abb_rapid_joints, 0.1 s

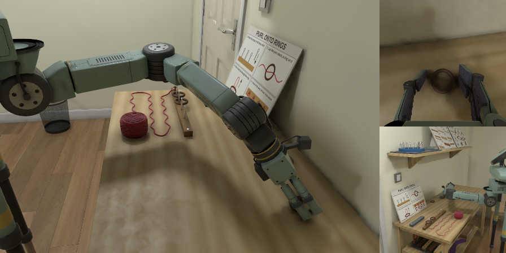R joints 1 95 95 95 120 59 -68, 690 -524 22, 44 -50 -75, -65 -75 11, 70. Torso joints 586. Base. Camera 194 -746 462, 51 71 -49, 82 -57 4
MoveAbsJ [1.1,95.2,94.6,95.3,120.3,59.4,-68.5], vmax, fine, tool0;
g_MoveTo 69.9;
Set_torso [586.1];
Set_base [0.0,0.0,0.0];

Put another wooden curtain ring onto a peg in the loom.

MoveAbsJ [0.9,95.1,94.6,95.4,120.1,59.0,-67.9], vmax, fine, tool0;
g_MoveTo 51.8;
Set_base [0.0,0.1,0.0];
